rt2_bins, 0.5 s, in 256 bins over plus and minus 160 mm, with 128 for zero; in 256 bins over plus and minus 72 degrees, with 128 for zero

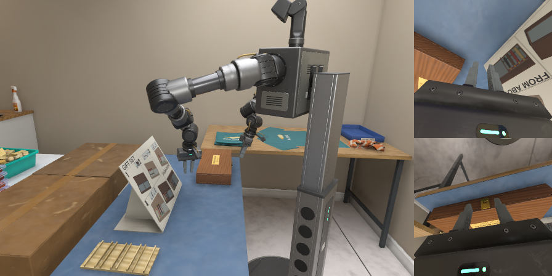R 360 -103 106, 25 18 -95, -57 82 0, 50. L 412 298 114, 19 -12 -97, 54 84 0, 21. Base. Camera -435 1177 622, 62 -74 -27, -77 -64 1

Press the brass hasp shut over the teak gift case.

0 129 128 155 131 123 128 139 128 128 128 128 128 128 206 128 128 128
